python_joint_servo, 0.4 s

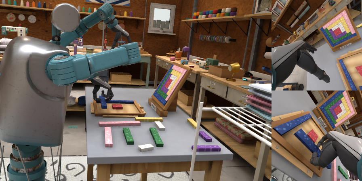R joints 119 -4 -100 123 80 -108 139, 367 -3 45, -4 -16 -99, 96 -29 0, 12, tips 17 28 107, 18 64 108, 6 44 63. L joints 138 33 -80 103 89 -98 70, 511 114 312, 0 0 -100, -100 0 0, 96, tips 15 12 123, 21 -106 124, 4 -106 125. Torso joints 175. Base. Camera -106 -1160 411, 48 85 -23, 87 -48 8
right.servo_j([2.070, -0.075, -1.752, 2.148, 1.388, -1.882, 2.426])
right.gripper.move(0.012)
right.move_thumb(0.017, 0.028, 0.107)
right.move_index(0.018, 0.064, 0.108)
right.move_middle(0.006, 0.044, 0.063)
left.servo_j([2.406, 0.568, -1.399, 1.801, 1.546, -1.717, 1.226])
left.gripper.move(0.096)
left.move_thumb(0.015, 0.012, 0.123)
left.move_index(0.021, -0.106, 0.124)
left.move_middle(0.004, -0.106, 0.125)
torso.move(0.175)
base.move(0.000, 0.000, 0.000)

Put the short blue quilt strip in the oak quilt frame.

right.servo_j([1.993, -0.141, -1.736, 2.085, 1.343, -1.934, 2.430])
right.gripper.move(0.000)
right.move_thumb(0.017, 0.032, 0.105)
right.move_index(0.018, 0.059, 0.106)
left.servo_j([2.405, 0.568, -1.399, 1.802, 1.545, -1.715, 1.227])
